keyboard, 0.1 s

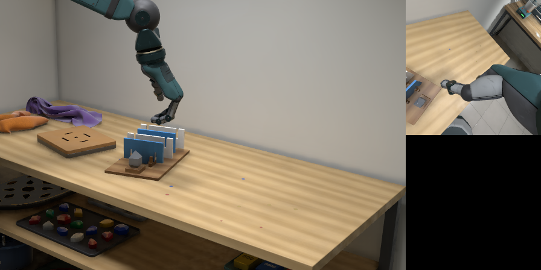R -97 406 1407, -36 89 28, 83 44 -34, 14, tips 77 21 108, 21 50 123, 4 50 121. Base. Camera 602, 1 30 95, 100 -3 0

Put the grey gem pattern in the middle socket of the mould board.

> a9 f12 w20 e1 j3
